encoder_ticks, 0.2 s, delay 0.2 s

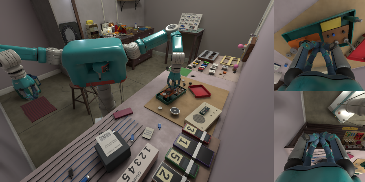R joints 105 90 -84 124 113 -88 -33, 368 -319 177, 0 1 -100, 3 100 1, 5, tips 0 -9 124, 9 0 124, 0 9 123, -9 0 123. L joints 74 116 -81 121 -77 72 167, 315 505 77, 1 0 -100, -84 55 -1, 5, tips 0 9 123, 9 0 123, 0 -10 123, -9 0 123. Torso joints 338. Base. Camera 984 138 598, -79 13 -60, 18 98 -2
3248,3068,1098,3458,3332,1046,1669,5,0,-9,124,9,0,124,0,9,123,-9,0,123,2886,3372,1128,3430,1174,2869,3947,5,0,9,123,9,0,123,0,-10,123,-9,0,123,338,0,0,2048

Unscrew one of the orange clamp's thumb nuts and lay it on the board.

3249,3067,1098,3456,3332,1045,1670,4,0,-9,123,10,0,123,0,9,123,-9,0,123,2883,3371,1125,3432,1177,2863,3951,5,0,7,121,12,0,124,0,-12,124,-13,0,124,338,0,0,2048
